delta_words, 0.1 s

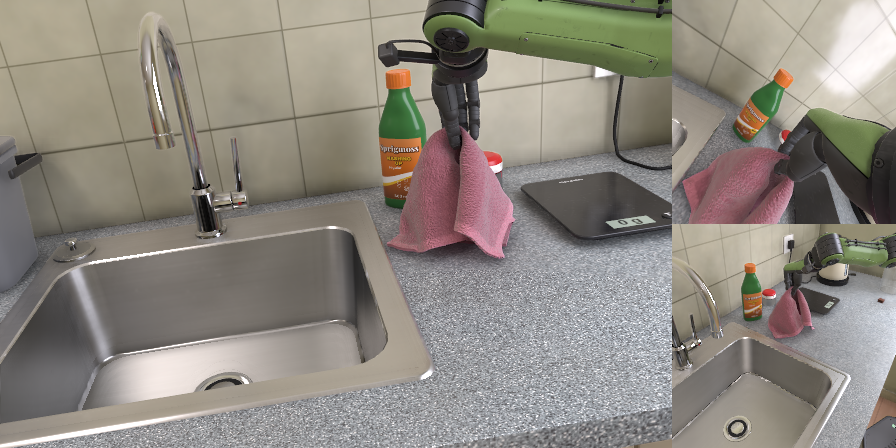R 136 239 809, 7 99 15, 12 -16 98, 0, tips 15 37 125, 21 51 126, 3 50 125, -13 47 122. Camera 400, -5 40 92, 99 12 0

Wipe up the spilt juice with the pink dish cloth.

R left 6 down 44 away 26 tipnear 3 cw 2 tipleft 2t507546471i497471484m503487492r500500499
